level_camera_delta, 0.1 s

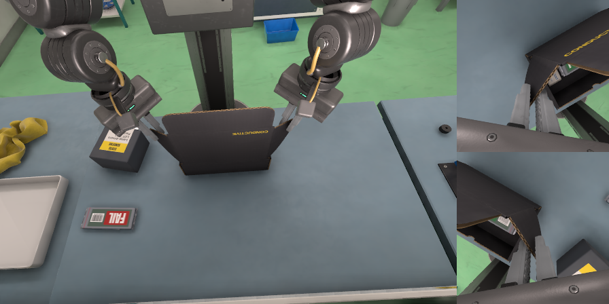R -188 416 283, 21 98 0, -70 15 -69, 9. L 113 417 297, -20 98 -2, -77 -15 62, 9. Base. Camera 614, -5 88 48, 100 5 0

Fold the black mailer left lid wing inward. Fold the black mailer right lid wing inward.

R514501514509541502503 L485501512509459501499 B500500500
